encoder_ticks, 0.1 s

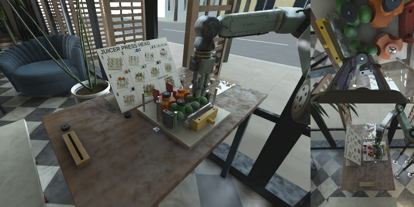R joints 73 111 -78 127 -67 87 160, 588 -34 111, 0 -1 -100, 97 -25 0, 29. Torso joints 612. Base. Camera 272 478 422, 64 -55 -54, -66 -75 -1
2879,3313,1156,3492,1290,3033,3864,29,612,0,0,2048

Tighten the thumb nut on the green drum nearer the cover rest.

2877,3318,1154,3488,1298,3031,3886,20,612,0,0,2048
